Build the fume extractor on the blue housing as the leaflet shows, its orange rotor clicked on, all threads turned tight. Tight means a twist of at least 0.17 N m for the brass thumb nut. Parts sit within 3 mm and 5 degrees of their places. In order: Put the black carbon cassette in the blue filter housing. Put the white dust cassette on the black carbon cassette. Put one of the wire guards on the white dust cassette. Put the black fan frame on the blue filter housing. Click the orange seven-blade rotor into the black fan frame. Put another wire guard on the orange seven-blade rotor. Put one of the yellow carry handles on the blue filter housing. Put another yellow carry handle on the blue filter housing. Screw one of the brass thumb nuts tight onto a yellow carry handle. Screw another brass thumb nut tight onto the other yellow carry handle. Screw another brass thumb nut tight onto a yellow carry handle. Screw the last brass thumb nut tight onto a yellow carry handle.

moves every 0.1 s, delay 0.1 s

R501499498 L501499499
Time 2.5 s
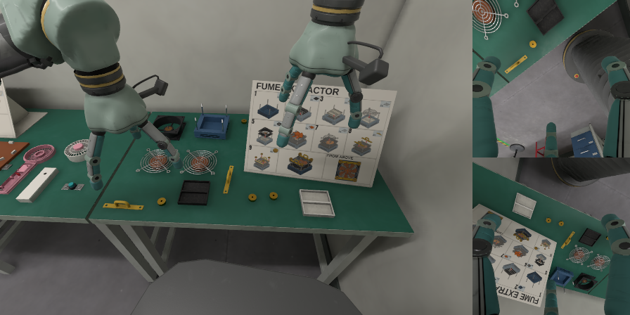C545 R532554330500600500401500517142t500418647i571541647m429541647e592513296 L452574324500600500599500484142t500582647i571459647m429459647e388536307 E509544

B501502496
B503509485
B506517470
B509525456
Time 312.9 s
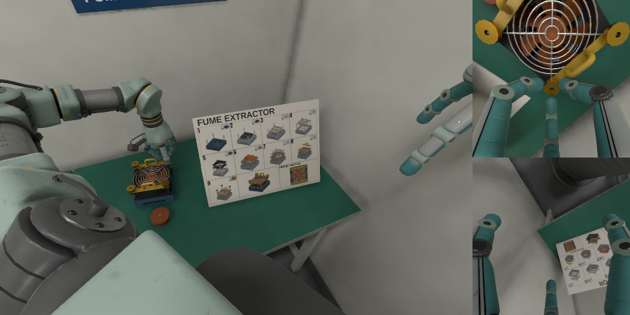C547 R577553303500600500421500562142t500418647i571541647m429541647e614512245 L439634377500600500401500483026t500521647i518489646m482490647e394555327 E538546

L500498498500429500500
L500498499500449500500
hold
hold
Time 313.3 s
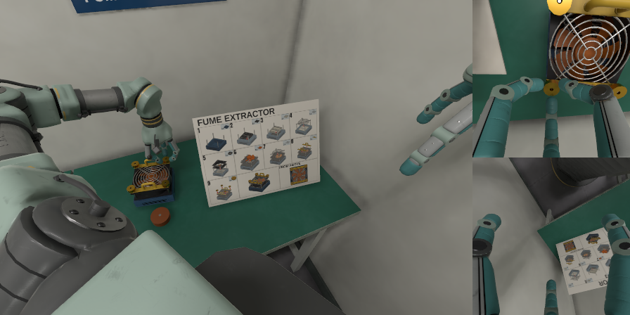C547 R577553303500600500421500562142t500418647i571541647m429541647e614512245 L439634377500600500438500422026t500521647i518489646m482490647e394555327 E538546

hold
hold
hold
L500500498500510500500t500494500i496502501m505503500
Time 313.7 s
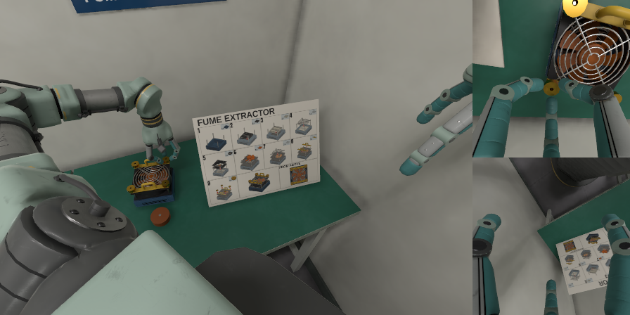C547 R577553303500600500421500562142t500418647i571541647m429541647e614512245 L439634378500600500441500419026t500521647i518489646m482490647e394555327 E538546

L500501498500522500500
L500501498500541500500i496503500m506503500
L500500498501557500500t500498499m503501499
L501500499501568500500t500495497i495504496m508503495
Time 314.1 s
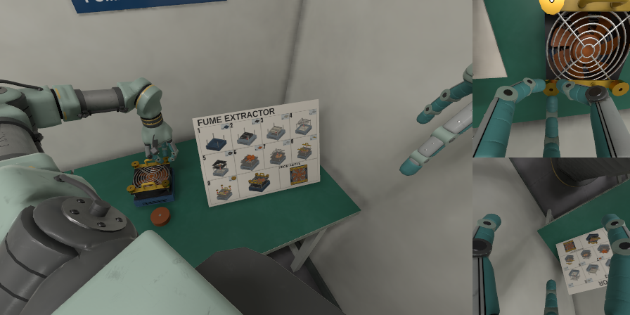C547 R577553303500600500421500562142t500418647i571541647m429541647e614512245 L439634378500600500415500447020t500517647i515491647m484492648e394556327 E538546

L501500498500573500500t500494497i493504496m510504495
L501500498500575500500
L501499498500575500500m508503497
L501499498500575500500i495503498
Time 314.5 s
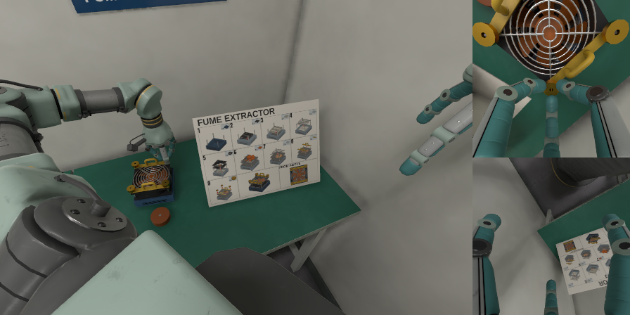C547 R577553303500600500421500562142t500418647i571541647m429541647e614512245 L439634378500600500405500530018t500517647i514492646m485492646e394555327 E538546

L501499498500575500500
L501500498500575500500
L500500498500575500500
L500499498500574500500
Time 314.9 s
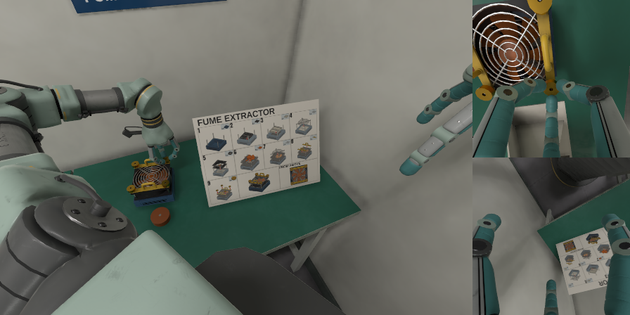C547 R577553303500600500421500562142t500418647i571541647m429541647e614512245 L439634378500600500461500592018t500517647i515492646m485492646e394556327 E538546

L500499498500574500500
L500499498500574500500
L500500498500575500500
L500499498500575500500
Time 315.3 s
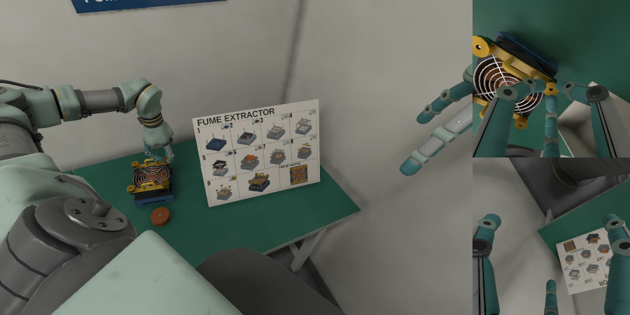C547 R577553303500600500421500562142t500418647i571541647m429541647e614512245 L439634378500600500545500589017t500516646i515491646m485493646e394556327 E538546

L500500498500575500500
L500500498500575500500
L500500498500575500500
L500499499500575500500i494504497m507502497
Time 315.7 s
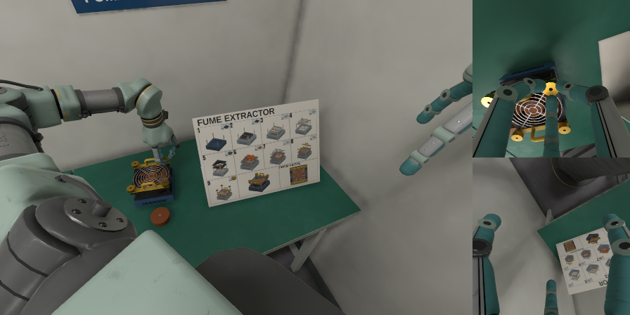C547 R577553303500600500421500562142t500418647i571541647m429541647e614512245 L439634378500600500597500523017t500516646i515491647m485492646e394556327 E538546

L500499499500575500500
L500500499500574500500
L500500499500574500500
L500500499500575500500
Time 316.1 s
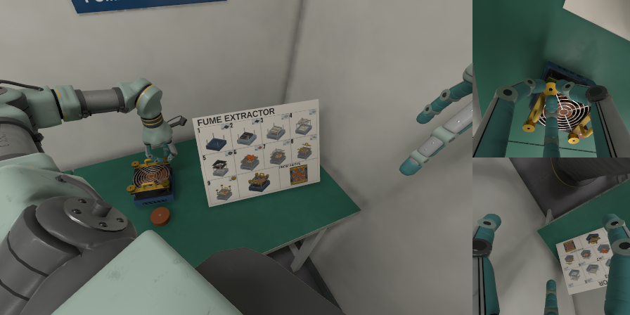C547 R577553303500600500421500562142t500418647i571541647m429541647e614512245 L439634378500600500581500441017t500516646i514491646m485492646e394556327 E538546

L500499499500575500500
L500500499500575500500
L501500499500571500500
L501499499500551500500
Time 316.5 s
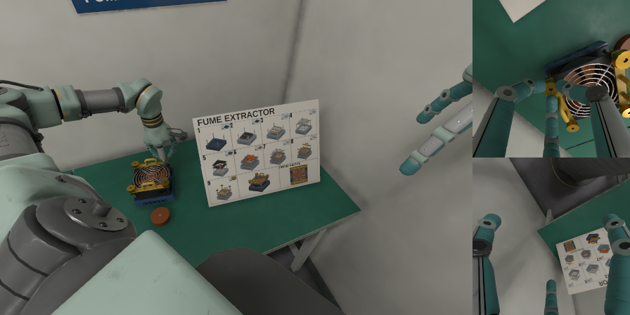C547 R577553303500600500421500562142t500418647i571541647m429541647e614512245 L439634378500600500518500402017t500516646i514491646m485492646e394556327 E538546

hold
L501500498500510500500
hold
Li496504498m508502497
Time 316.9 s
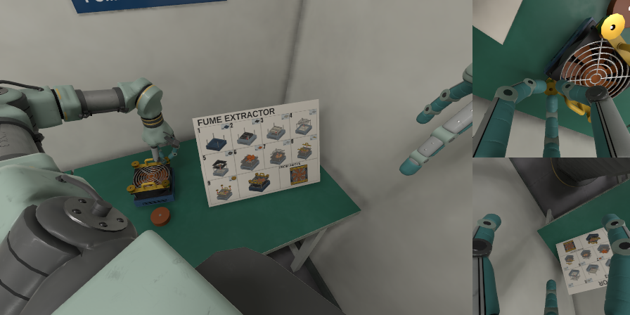C547 R577553303500600500421500562142t500418647i571541647m429541647e614512245 L439634378499600500484500401016t500516646i514491646m485493646e394556327 E538546

hold
hold
L501498499500490499500t500497499i498502499m505501498
L501497499500478499500t500499500i499500500m501500500
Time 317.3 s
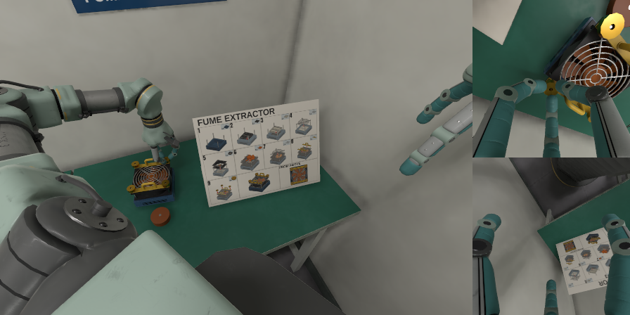C547 R577553303500600500421500562142t500418647i571541647m429541647e614512245 L439634378500600500486500401016t500516646i514492646m485492646e394556327 E538546

L501497499500458500500t500501500i501499500m499499500
L501498498500442500500t500503500i502498500m497499500
L500499498500431500500t500504500i503498500m496499500
L500498498500427500500m497499500
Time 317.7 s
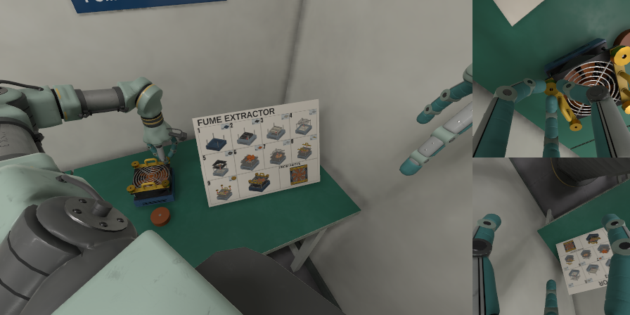C547 R577553303500600500421500562142t500418647i571541647m429541647e614512245 L439634377500600499542499409021t500518647i515491646m483491647e394556327 E538546

L499498499501426500500
L499498499501425500500m498500500
L500498499501425500500m499500500
L500498498500425500500t500501500i501500500
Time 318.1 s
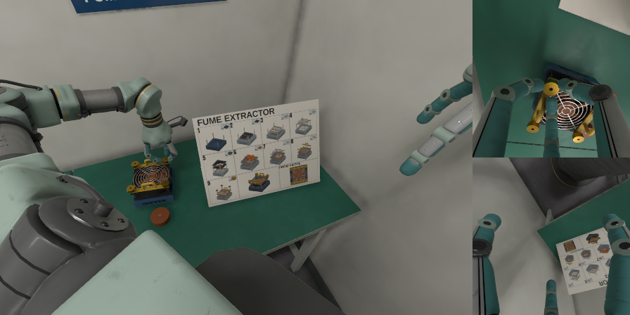C547 R577553303500600500421500562142t500418647i571541647m429541647e614512245 L439634378500600500596500474024t500520647i517490646m481491646e394555327 E538546

L500498498500425500500m501499500
L500499498500425500500
L500498498500426500500
L500498498500426500500
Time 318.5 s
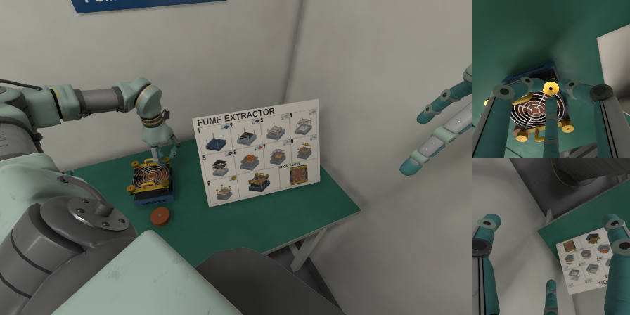C547 R577553303500600500421500562142t500418647i571541647m429541647e614512245 L439634377500600500582500557025t500521647i517490646m482490646e394555327 E538546

L500498498500425500500
L500499498500425500500
L500499499500425500500
L500499499500425500500i501499501
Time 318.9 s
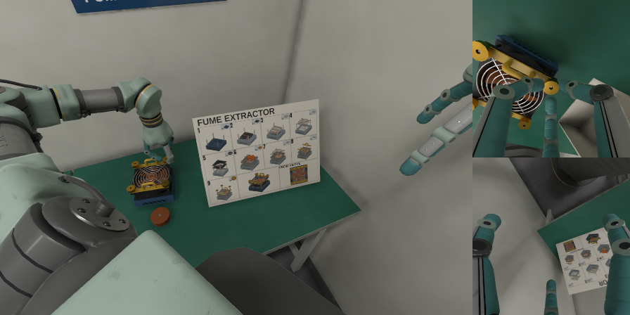C547 R577553303500600500421500562142t500418647i571541647m429541647e614512245 L439634377500600500510500599025t500521647i517490646m482490646e394555327 E538546

L500498499500425500500
L500498498500425500500
L500498498500426500500
L500498498500426500500
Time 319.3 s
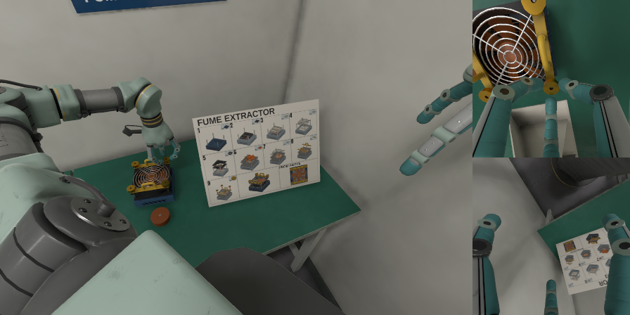C547 R577553303500600500421500562142t500418647i571541647m429541647e614512245 L439634377500600500430500572026t500521647i518489647m482490646e394555327 E538546

L500498498500426500500
L500499498500425501500
L500499499500425500500
L500499499500425500500
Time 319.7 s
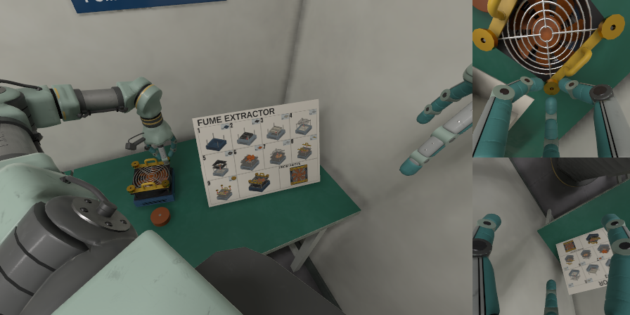C547 R577553303500600500421500562142t500418647i571541647m429541647e614512245 L439634377500600500400500493026t500521647i518489647m482490646e394556327 E538546

L500498499500425500500
L500498498500429500500
L500498498500449500500
hold
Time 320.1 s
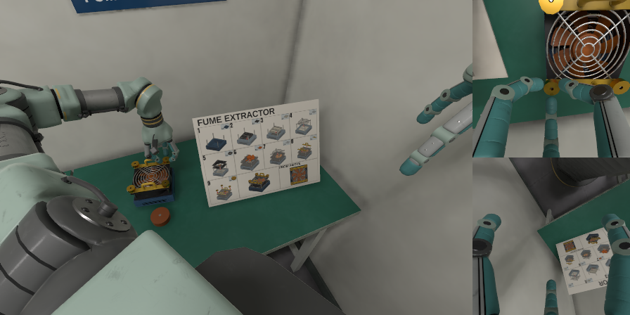C547 R577553303500600500421500562142t500418647i571541647m429541647e614512245 L439634377500600500435500424026t500521647i518489647m482490646e394556327 E538546

hold
hold
hold
hold
L500500498500510500500t500495500i495503500m504502500
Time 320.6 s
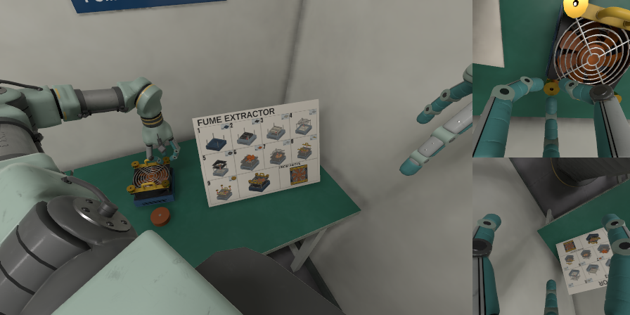C547 R577553303500600500421500562142t500418647i571541647m429541647e614512245 L439634377500600500442500419026t500521647i518489647m482490646e394556327 E538546

L500501498500522500500
L500501498500541500500t500495500m504503500
L500500499501557500500t500499499i498501499m501501499
L500500499501568500500t500496498i495503497m506503497
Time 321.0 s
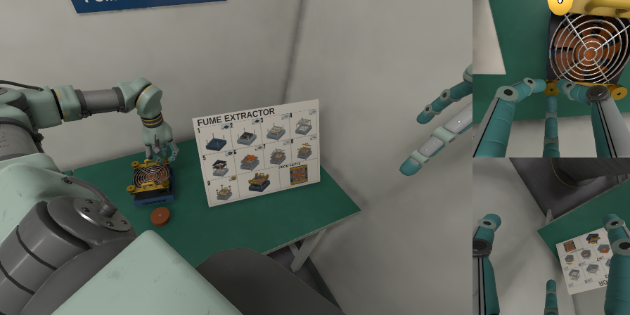C547 R577553303500600500421500562142t500418647i571541647m429541647e614512245 L439634377500600499421500439019t500517647i514491647m484491647e394556327 E538546

L500500499500573500500t500495497i494504496m507503496
L500500499500575500500t500494498i494504497m508503497
L500499499500575500500
L500500498500575500500m506501498
